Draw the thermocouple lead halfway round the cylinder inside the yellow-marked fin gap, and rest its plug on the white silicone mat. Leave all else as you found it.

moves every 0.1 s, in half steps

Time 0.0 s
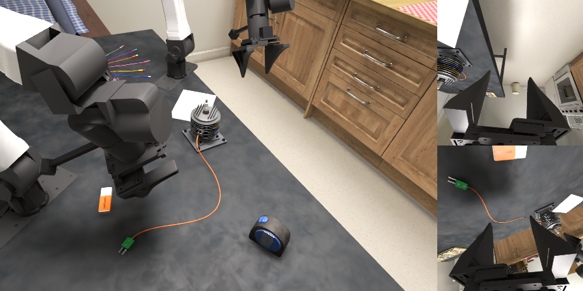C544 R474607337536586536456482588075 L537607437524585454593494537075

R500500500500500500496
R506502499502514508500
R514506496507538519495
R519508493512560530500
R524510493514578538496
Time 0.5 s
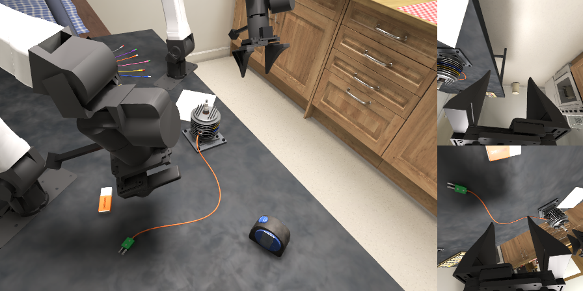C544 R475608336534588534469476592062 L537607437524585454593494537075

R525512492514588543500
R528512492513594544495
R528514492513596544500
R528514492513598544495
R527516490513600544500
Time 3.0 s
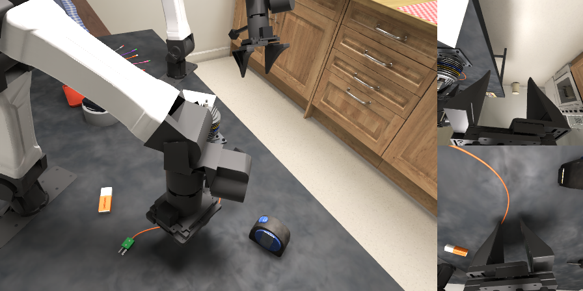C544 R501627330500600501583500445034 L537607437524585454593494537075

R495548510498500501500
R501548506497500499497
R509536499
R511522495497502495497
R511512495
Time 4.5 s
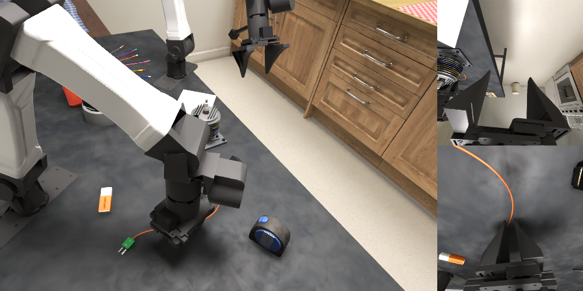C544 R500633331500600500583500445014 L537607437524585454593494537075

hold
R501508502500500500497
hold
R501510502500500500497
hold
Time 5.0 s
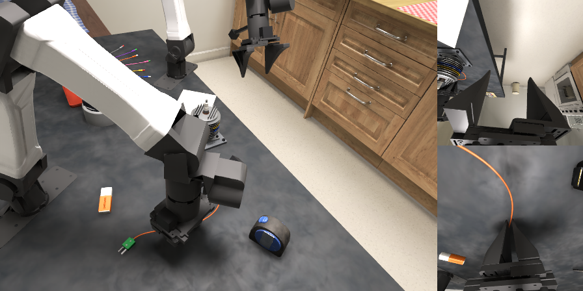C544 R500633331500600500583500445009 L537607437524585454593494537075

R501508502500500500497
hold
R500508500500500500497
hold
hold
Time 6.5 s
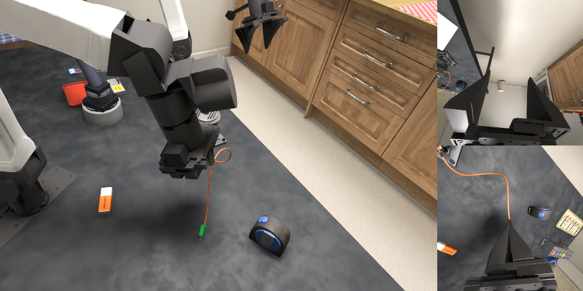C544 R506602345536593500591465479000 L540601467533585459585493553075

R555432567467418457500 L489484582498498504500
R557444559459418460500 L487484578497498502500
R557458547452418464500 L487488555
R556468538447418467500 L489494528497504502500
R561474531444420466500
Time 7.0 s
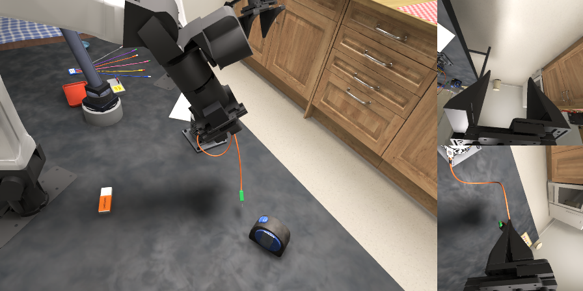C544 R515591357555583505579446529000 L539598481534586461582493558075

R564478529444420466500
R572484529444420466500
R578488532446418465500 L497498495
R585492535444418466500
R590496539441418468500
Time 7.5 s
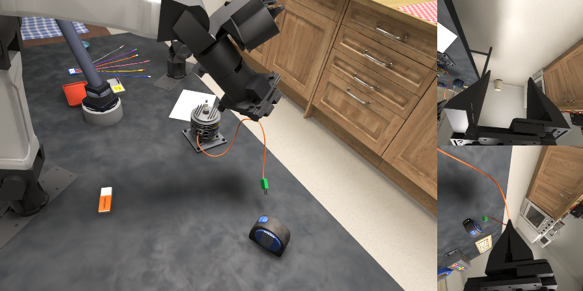C544 R529589364567574510541453578000 L539598481533586461582494556075

R591498545437420470500
R591504552435422474500
R592512563434424477500
R594522574435428479500
R584536587444438485500
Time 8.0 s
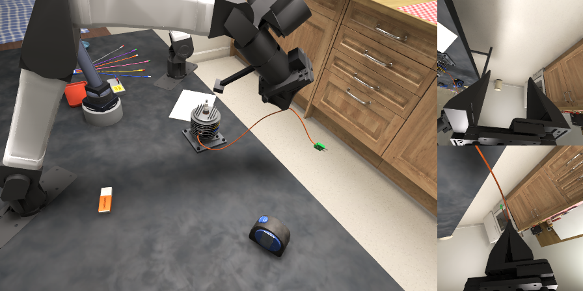C544 R547590378572567517495480598000 L539598481533586460582494556075

R567552598454448490500
R547564603466460498500
R529572602475468501500
R517574600483476503500
R508574594488484503500
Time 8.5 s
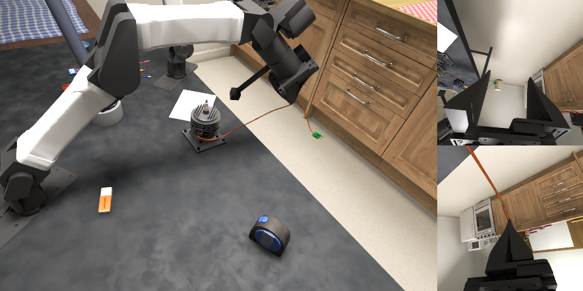C544 R556599397570567523473496596000 L539598481533586460582494556075

R505574588492488502500
R504570580496494500500
R505554553
R504530530499500498500
hold
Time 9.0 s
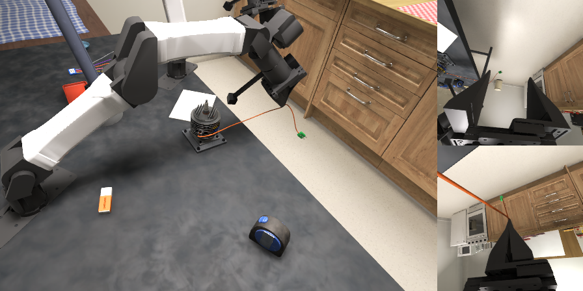C544 R556612412567570526466498594000 L539598481533586460582494556075

hold
hold
hold
hold
hold
R508488509503500493500
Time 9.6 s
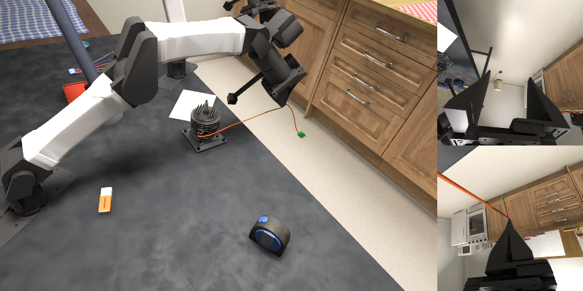C544 R556612411567570525466499594000 L539598481533586460582494556075

R505478516503498489500
R504468521503494486500
R504458526504494483500
R510456524504494483500
hold
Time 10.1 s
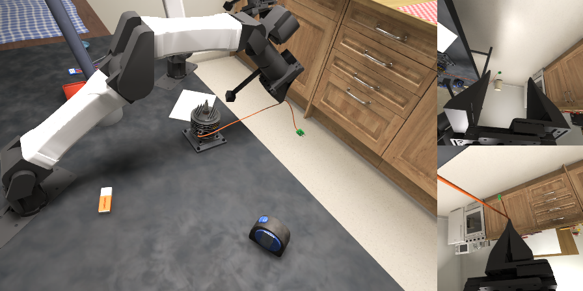C544 R554609415568568528463499593000 L539598481533586460582494556075

R512476509
hold
hold
hold
hold
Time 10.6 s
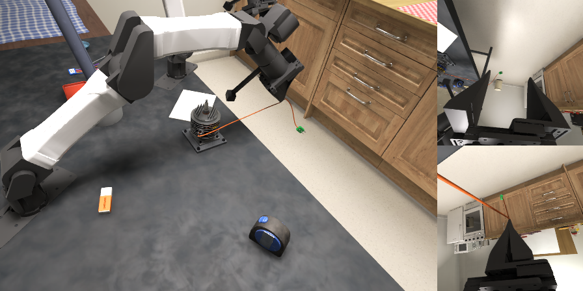C544 R554609415569567528463500593000 L539598481533586460582494556075

hold
hold
hold
hold
hold
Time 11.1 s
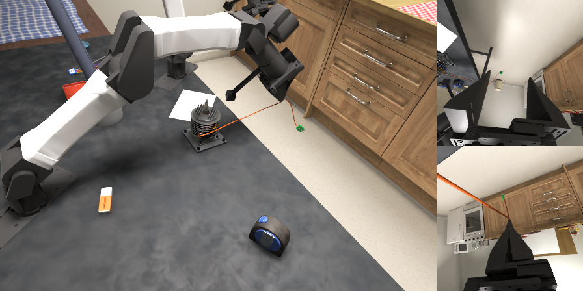C544 R554609415569567528463500593000 L539598481533586460582494556075

hold
hold
hold
hold
hold
hold
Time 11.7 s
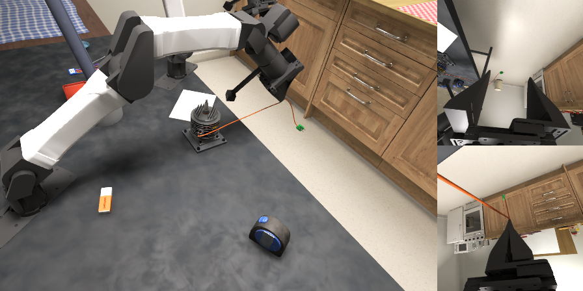C544 R554609415569567528463500593000 L539598481533586460582494556075

hold
hold
hold
hold
hold
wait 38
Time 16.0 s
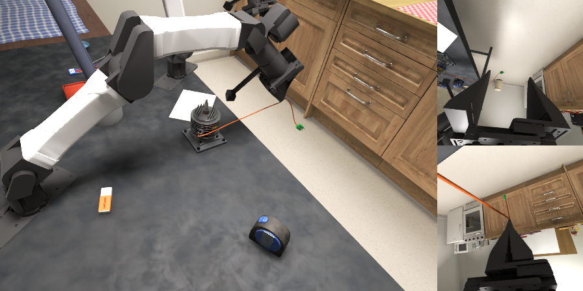C544 R554609415569567528463500593000 L539598481533586460582494556075

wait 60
R507474512
R499464522502498492500
R486462539502492492500
R472472554503486493500
R458482573503482493500
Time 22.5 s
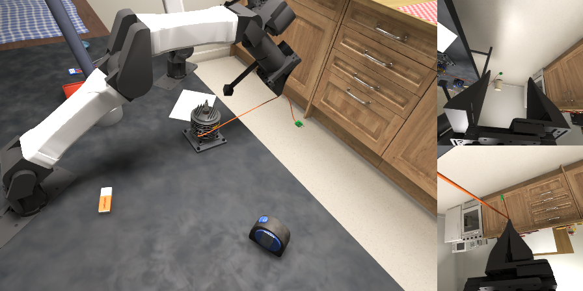C544 R552606418568567529460500592000 L539598481533586460582494556075

R443484584505476492500
R428486593508472490500
R415488594509468488500
R403482590513470483500
R394472584517472478500
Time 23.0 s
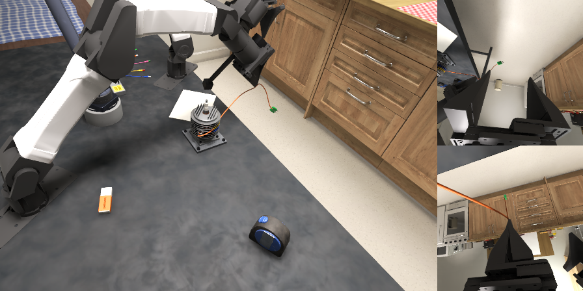C544 R535608432563567539447501584000 L539598481533586460582494556075

R386462570521476473500
R382452556523480472500
R382442537524482471500
R384432517524486474500
R387428496521490478500
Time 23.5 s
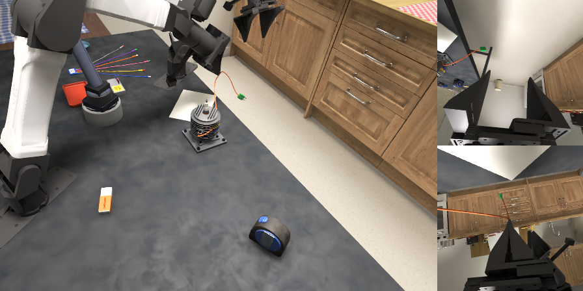C544 R509604440561559553434500575000 L539598481533586460582494556075

R390434481519492481500
R395452470
R401472465513496490500
R414486466
R430490470
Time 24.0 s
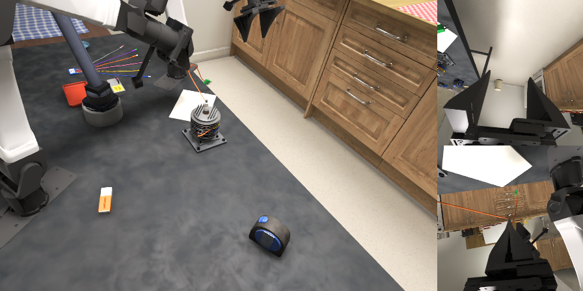C544 R487599432562553558430503572000 L539598481533586460582494556075

R456488485
R477484497
hold
hold
hold
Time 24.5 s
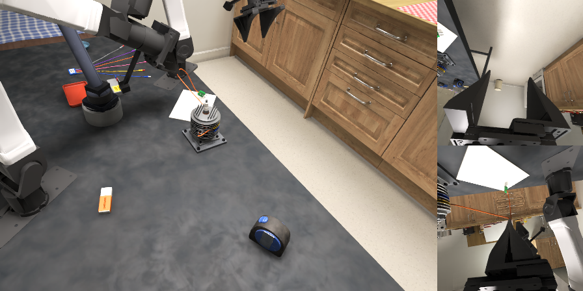C544 R482599429563551558431503572000 L539598481533586460582494556075

hold
hold
hold
hold
hold
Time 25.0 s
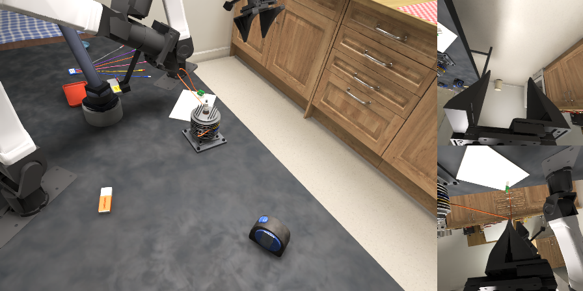C544 R482599429564551558431503573000 L539598481533586460582494556075

hold
R497484514
R500474507511498498500
R508462502512498497500
R531458516
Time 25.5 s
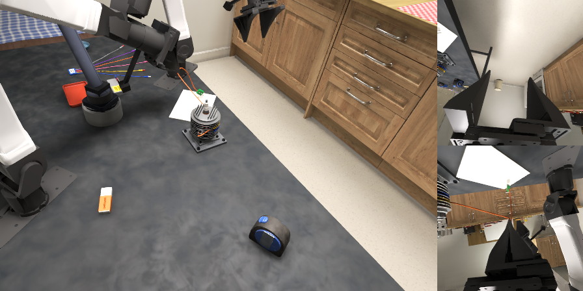C544 R482598428564550558432503573000 L539598481533586460582494556075

R555462537
R578476555507498500500
R590496562504498502500
R597516563500498504500
R605532560499500506500
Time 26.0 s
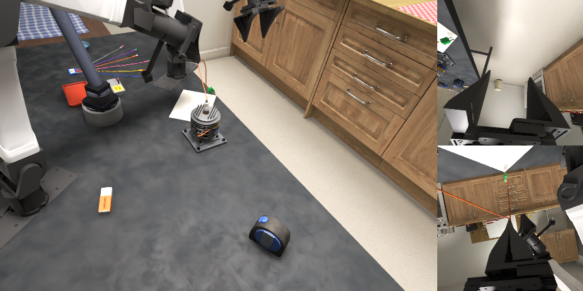C544 R498594435567547557435501576000 L539598481533586460582494556075

R616546548496504509500
R625552531496508509500
R631544511496512509500
R631532492498516508500
R626518472498524508500
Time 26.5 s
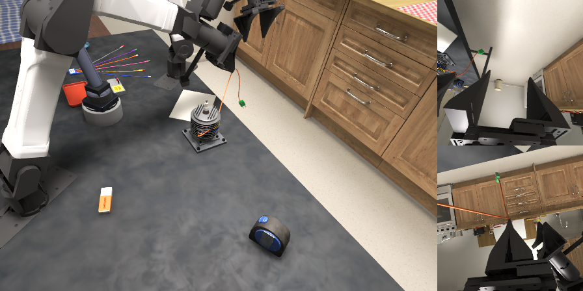C544 R521602439569552550441501581000 L539598481533586460582494556075

R619510457500530507500
R614502442501536506500
R613496428503540505500
R604490417506542501500
R597484413507542500500
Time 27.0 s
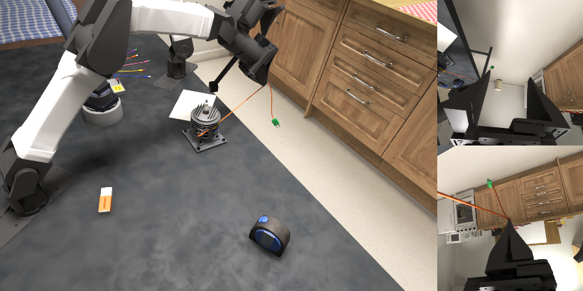C544 R545605426576558531461503592000 L539598481533586460582494556075

R583484417508540498500
R569484429509534495500
R539484472508518490500
R511482514511504487500
R499480536511494487500
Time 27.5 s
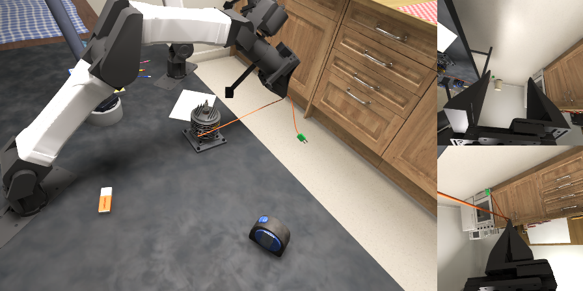C544 R554605413579559517477503597000 L539598481533586460582494556075

hold
R507470524509496488500
hold
hold
hold
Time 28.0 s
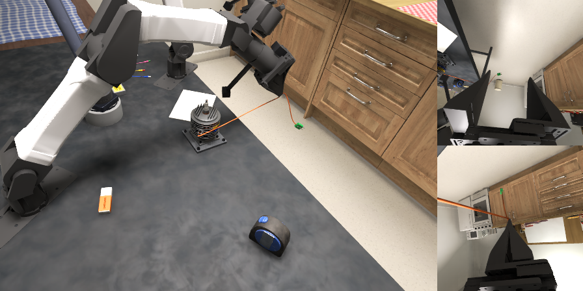C544 R553605416580557520475502597000 L539598481533586460582494556075

hold
hold
hold
hold
hold
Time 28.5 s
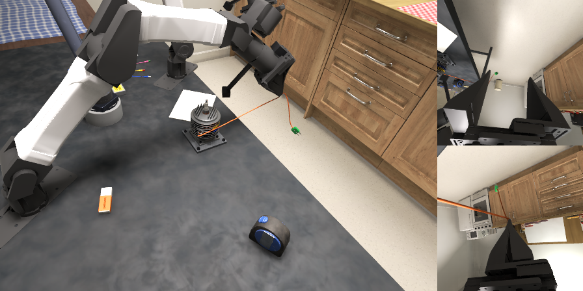C544 R553605416580557520475502597000 L539598481533586460582494556075

hold
hold
hold
hold
hold
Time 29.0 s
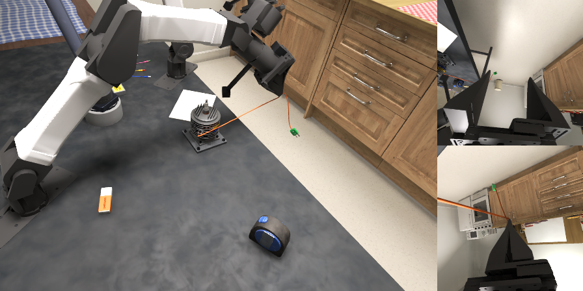C544 R553605416580557520475502597000 L539598481533586460582494556075

hold
hold
hold
hold
hold
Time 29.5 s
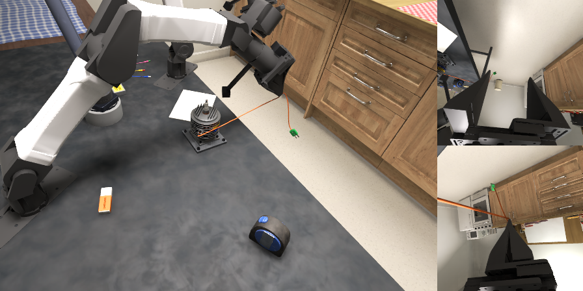C544 R553605416580557520475502597000 L539598481533586460582494556075

hold
hold
hold
hold
hold
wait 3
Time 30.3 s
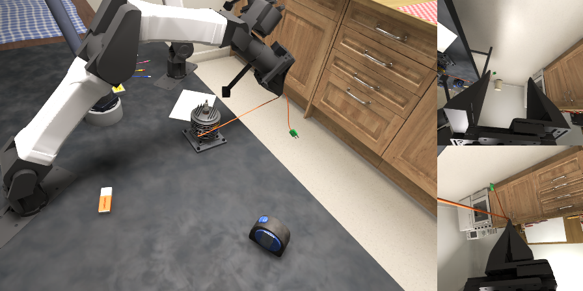C544 R553605416580557520475502597000 L539598481533586460582494556075

hold
hold
hold
hold
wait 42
R513476511
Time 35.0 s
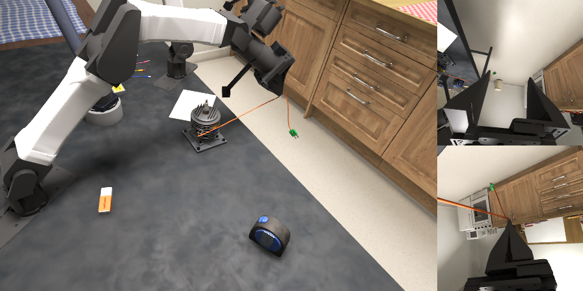C544 R553605416580557520475502597000 L539598481533586460582494556075

hold
hold
hold
hold
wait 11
R501474528507492489500
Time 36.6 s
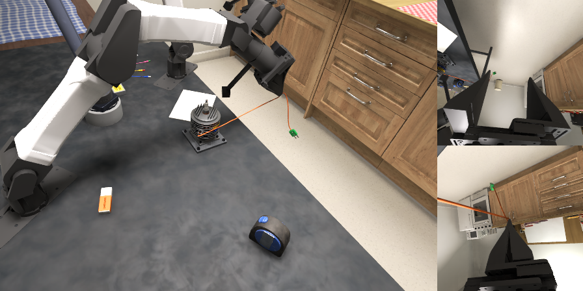C544 R553605416580557520475502597000 L539598481533586460582494556075

R485472544509484488500
R467472565509476488500
R453472576509468488500
R440476581509464488500
R436478579509462488500
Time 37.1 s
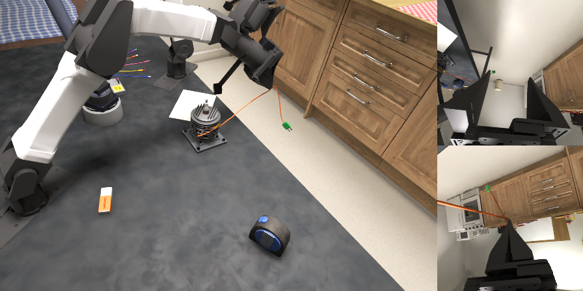C544 R545604425578555530464501593000 L539598481533586460582494556075

R452478563507470489500
R474478542
hold
hold
R507478512
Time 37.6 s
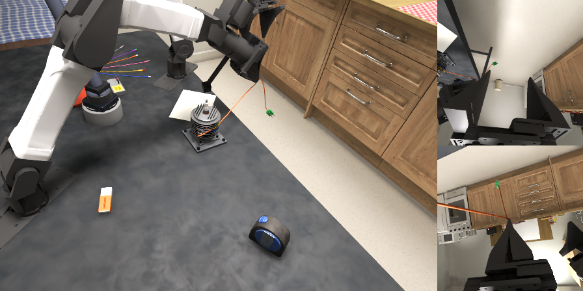C544 R538604431575553539453501588000 L539598481533586460582494556075

hold
hold
hold
hold
hold
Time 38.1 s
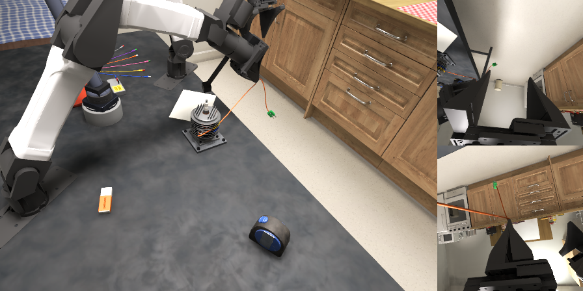C544 R538604431575553539453501588000 L539598481533586460582494556075

hold
hold
hold
hold
hold
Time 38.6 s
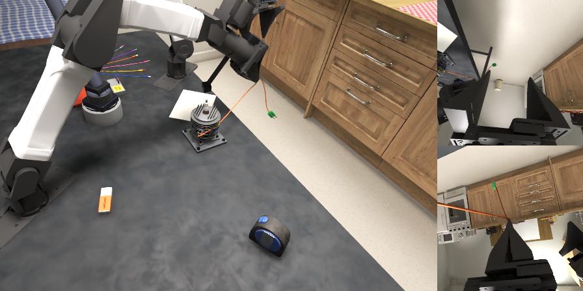C544 R538604431575553539453501588000 L539598481533586460582494556075

R536476485507510496500
R565472458503522498500
R589470427503534501500
R596470408504542502500
R586468407505542504500
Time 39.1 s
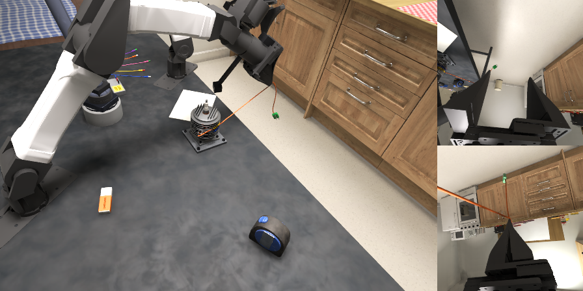C544 R548602421578555528464503593000 L539598481533586460582494556075

R570468419506538501500
R536476464507522496500
R506478513510504489500
R482482551512488485500
R469478573511480484500
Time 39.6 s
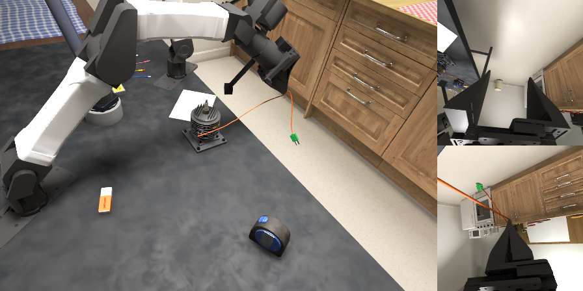C544 R553601413580558518476503597000 L539598481533586460582494556075

R463474581511474484500
R455476584509470485500
R445484586509464485500
R437488585509462488500
R451486570509468488500
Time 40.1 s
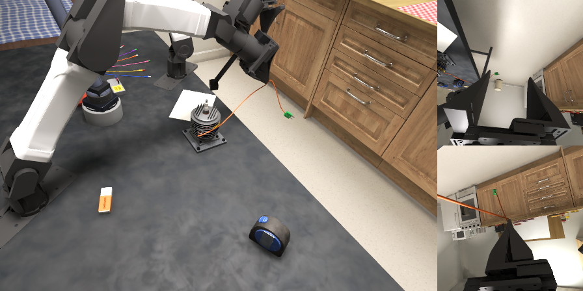C544 R542601426578554533461501592000 L539598481533586460582494556075

hold
hold
hold
hold
hold
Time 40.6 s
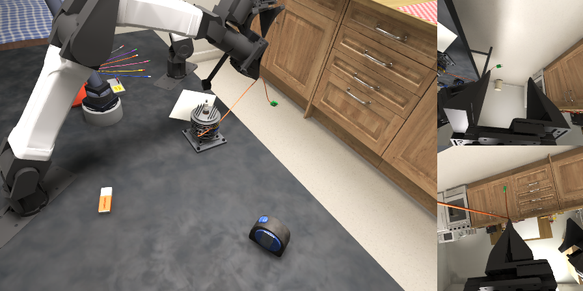C544 R538602431576552539453501588000 L539598481533586460582494556075

hold
hold
hold
hold
hold
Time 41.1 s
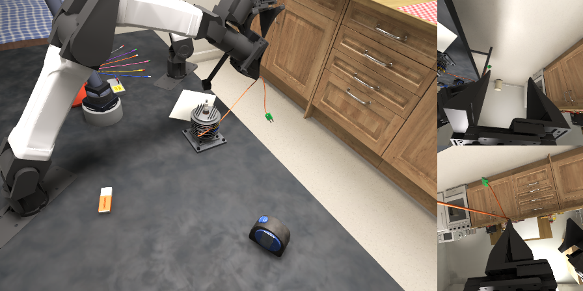C544 R538602431576552539453501588000 L539598481533586460582494556075

hold
hold
hold
hold
hold
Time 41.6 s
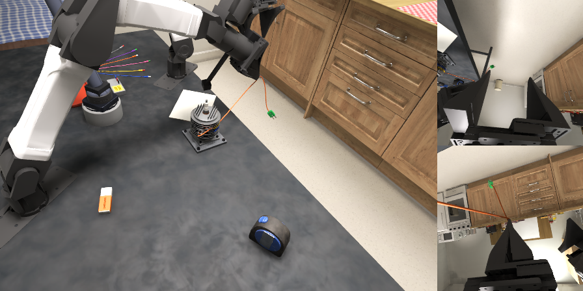C544 R538602431576552539453501588000 L539598481533586460582494556075

hold
hold
hold
hold
hold
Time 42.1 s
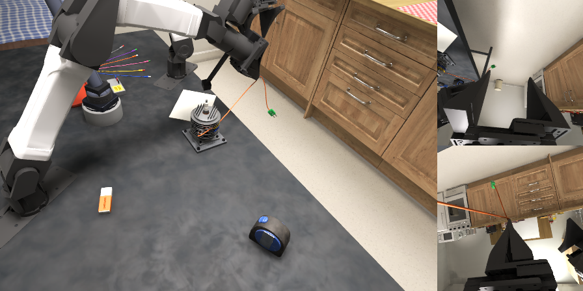C544 R538602431576552539453501588000 L539598481533586460582494556075

hold
hold
hold
hold
hold
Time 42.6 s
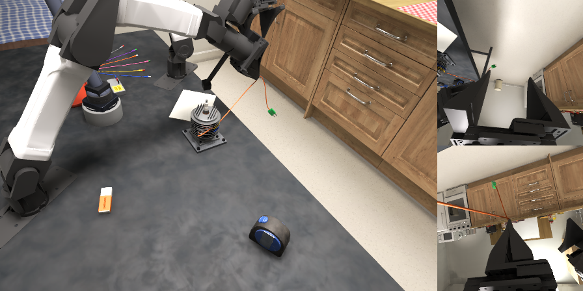C544 R538602431576552539453501588000 L539598481533586460582494556075

R496478521509492492500
R480478529508486490500
R462476537510478489500
R440472544511472487500
R419468547514464484500
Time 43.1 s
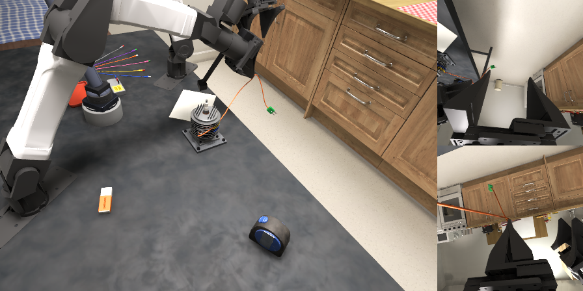C544 R533601433574551545448501585000 L539598481533586460582494556075

R402462546516460481500
R389454540518460480500
R382450533520462479500
R378450519520468479500
R375458506519472481500
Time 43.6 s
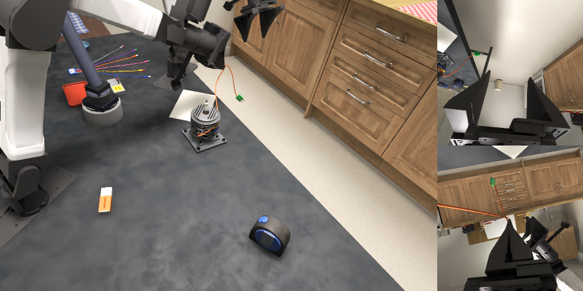C544 R511598438565543563431500572000 L539598481533586460582494556075

R374468493515476486500
R377478479512480488500
R388484466509484492500
R401488457507486493500
R426488459
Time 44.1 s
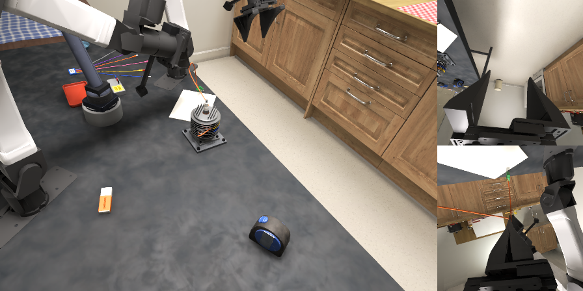C544 R489597433559538571423500564000 L539598481533586460582494556075

R445486468
R468486482507494496500
hold
hold
hold
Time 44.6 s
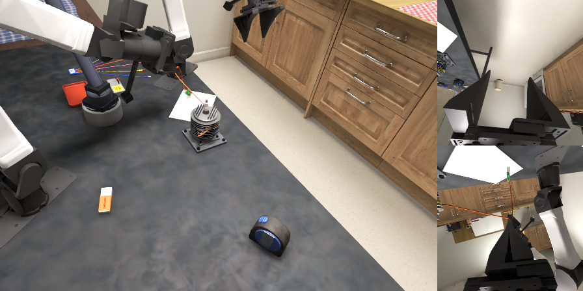C544 R480597426558537573422501562000 L539598481533586460582494556075

R495486510
hold
hold
hold
hold
